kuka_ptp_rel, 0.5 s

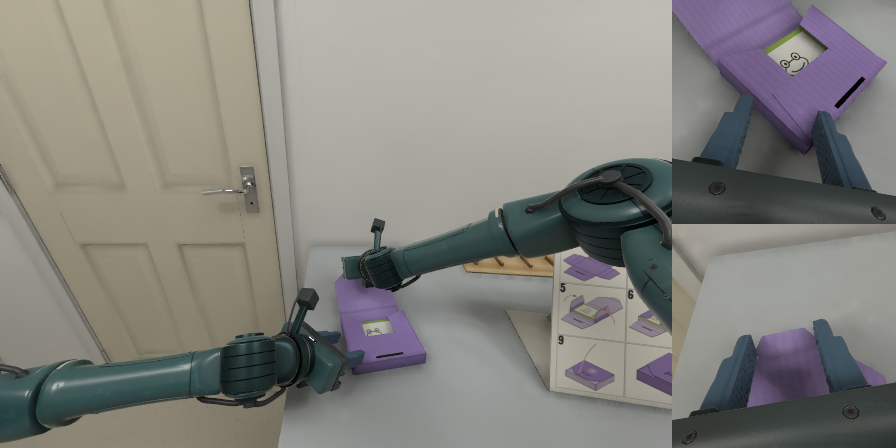R joints 107 16 -136 85 -146 39 109, 676 -97 65, 83 9 -54, 11 -99 0, 47. L joints 65 33 -86 119 -153 49 52, 455 -43 41, 54 -62 -57, -74 -67 2, 48. Torso joints 319. Base. Camera 120 -5 458, 89 -5 -45, -6 -100 0

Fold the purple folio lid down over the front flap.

R: PTP_REL {A1 0.88, A2 -0.26, A3 -0.22, A4 -0.77, A5 4.24, A6 -1.33, A7 -2.92}
R: GRIP(57.8)
L: GRIP(48.3)
